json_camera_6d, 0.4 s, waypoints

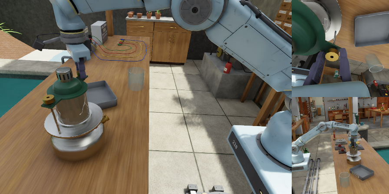R -212 -88 527, -5 83 55, -53 -49 69, 33. Base. Camera 460, 5 -83 -55
{"arm": {"position": [-0.212, -0.088, 0.527], "rotation": [-0.845, 0.258, -0.468, -0.532, -0.489, 0.691], "gripper": 0.033}, "base": [0.000, 0.000, 0.000]}

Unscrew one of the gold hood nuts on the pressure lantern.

{"arm": {"position": [-0.201, -0.088, 0.528], "rotation": [-0.973, -0.167, 0.158, 0.223, -0.533, 0.816], "gripper": 0.033}, "base": [0.000, 0.000, 0.000]}
